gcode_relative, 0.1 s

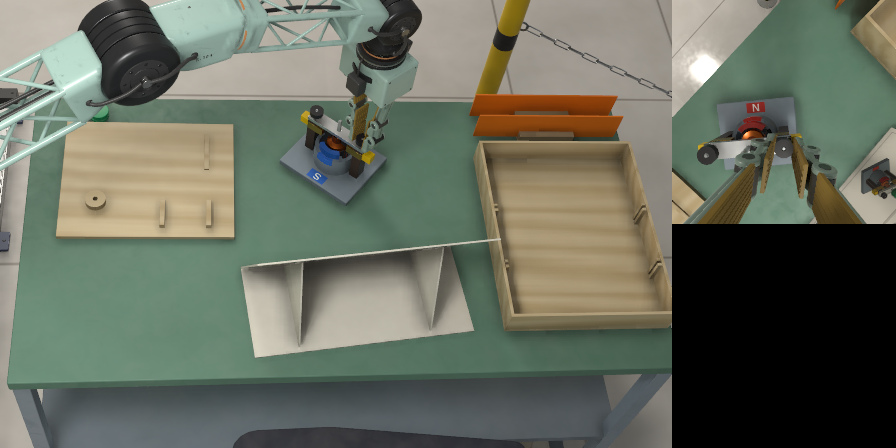R 1110 -56 142, 0 0 -100, 15 -99 0, 25. Base. Camera 249 -1007 1740, 37 42 -83, 84 -53 10

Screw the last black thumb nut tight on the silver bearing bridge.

G91 G1 X0.0 Y0.0 Z0.0 A0.0 B0.0 C0.0 S37.4
